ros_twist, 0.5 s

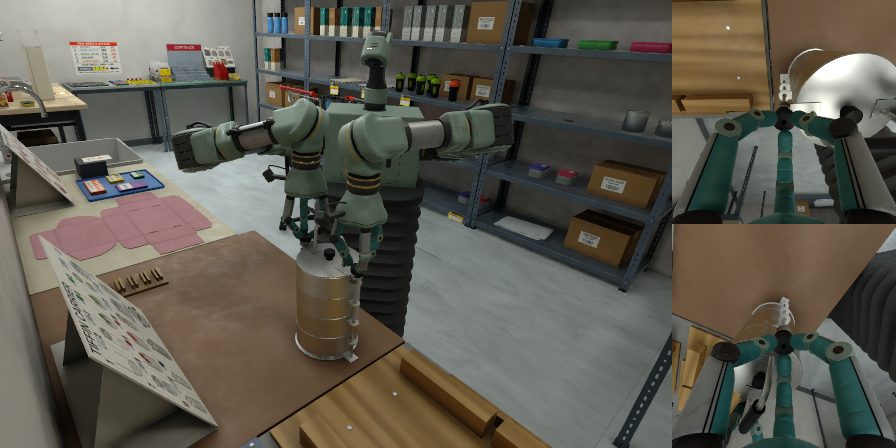R 426 -137 1099, 0 0 -100, -69 72 0, 19, tips 0 -17 147, 16 7 146, -15 9 146. L 542 -15 1100, 0 0 -100, -28 -96 0, 18, tips 0 17 146, 15 -9 146, -15 -7 146. Base. Camera 1208 -11 1499, -90 -7 -43, -9 100 4

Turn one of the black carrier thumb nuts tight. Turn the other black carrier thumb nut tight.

right_twist: {linear: {x: 0.001, y: 0.001, z: 0.007}, angular: {x: 0.00, y: 0.00, z: 0.87}}
right_gripper: {position: 0.019}
right_thumb: {thumb_x: 0.000, thumb_y: 0.000, thumb_z: 0.000}
right_index: {index_x: 0.000, index_y: -0.003, index_z: 0.000}
right_middle: {middle_x: 0.000, middle_y: 0.000, middle_z: 0.000}
left_twist: {linear: {x: 0.000, y: 0.001, z: 0.007}, angular: {x: 0.01, y: 0.00, z: 0.89}}
left_gripper: {position: 0.020}
left_thumb: {thumb_x: 0.000, thumb_y: 0.000, thumb_z: 0.000}
left_index: {index_x: 0.000, index_y: 0.000, index_z: 0.000}
left_middle: {middle_x: 0.000, middle_y: 0.001, middle_z: 0.001}
cmd_vel: {linear: {x: 0.000, y: 0.000}, angular: {z: 0.000}}
